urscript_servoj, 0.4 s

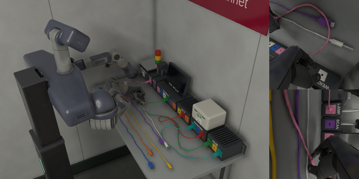R joints -51 63 -51 20 -12 -82 43, 523 173 12, 26 -66 -70, 94 34 2, 9, tips 14 30 124, 15 64 126, 6 44 75, -10 40 66, -21 39 60. L joints 63 66 -80 78 65 -60 -117, 615 393 85, 78 38 -50, 11 70 70, 5, tips 15 -33 124, 16 -61 125, 6 -44 74, -10 -40 66, -22 -39 60. Torso joints 570. Base. Camera -259 -1008 1091, 43 70 -57, 83 -55 -5
servoj([-0.8831, 1.1049, -0.8864, 0.3439, -0.2142, -1.4238, 0.7449]) # right
rq_move(231) # right
set_thumb([0.014, 0.030, 0.124]) # right
set_index([0.015, 0.064, 0.126]) # right
set_middle([0.006, 0.044, 0.075]) # right
set_ring([-0.010, 0.040, 0.066]) # right
set_little([-0.021, 0.039, 0.060]) # right
servoj([1.1035, 1.1558, -1.3914, 1.3690, 1.1264, -1.0439, -2.0483]) # left
rq_move(243) # left
set_thumb([0.015, -0.033, 0.124]) # left
set_index([0.016, -0.061, 0.125]) # left
set_middle([0.006, -0.044, 0.074]) # left
set_ring([-0.010, -0.040, 0.066]) # left
set_little([-0.022, -0.039, 0.060]) # left
set_torso([0.570])
set_base([0.000, 0.000, 0.0000])

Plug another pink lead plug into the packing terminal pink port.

servoj([-1.0187, 1.1941, -0.8625, 0.0945, -0.1917, -1.3302, 0.7834]) # right
rq_move(228) # right
set_thumb([0.016, 0.029, 0.124]) # right
set_index([0.015, 0.065, 0.126]) # right
set_middle([0.006, 0.044, 0.074]) # right
servoj([1.1026, 1.1562, -1.3910, 1.3675, 1.1273, -1.0440, -2.0491]) # left
rq_move(241) # left
set_thumb([0.015, -0.032, 0.124]) # left
set_index([0.015, -0.062, 0.126]) # left
set_little([-0.021, -0.039, 0.059]) # left
set_base([0.000, 0.000, -0.0001])
